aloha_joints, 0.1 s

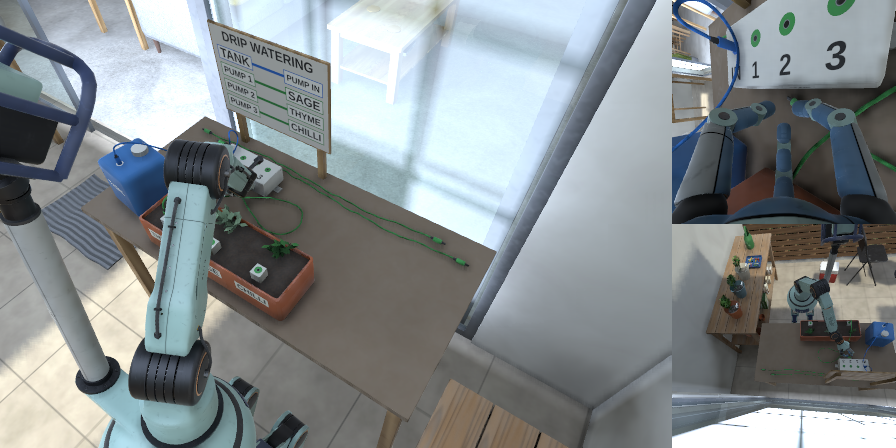R joints -28 35 100 111 16 46, 526 390 842, 42 58 -70, -42 -56 -71, 23, tips 0 -20 146, 17 10 146, -17 10 146. Torso joints 192. Base. Camera -136 -432 1855, 53 35 -77, 55 -83 0
[-0.492, 0.610, 1.751, 1.942, 0.281, 0.806, 0.16, 0.000, -0.020, 0.146, 0.017, 0.010, 0.146, -0.017, 0.010, 0.146, 0.192, 0.000, 0.000, 0.000]

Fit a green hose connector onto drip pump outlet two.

[-0.495, 0.659, 1.723, 2.024, 0.289, 0.724, 0.17, 0.000, -0.020, 0.146, 0.018, 0.010, 0.146, -0.017, 0.010, 0.146, 0.192, 0.000, 0.000, 0.000]
